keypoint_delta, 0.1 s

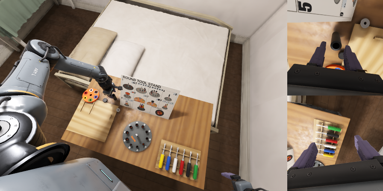R 401 696 -191, 0 100 0, 12 0 -99, 94. L -247 906 366, 0 100 0, -29 0 -96, 46. Base. Camera 1014, 0 93 36, 100 0 0

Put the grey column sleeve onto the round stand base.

R500500499 L501524498500500500500500500
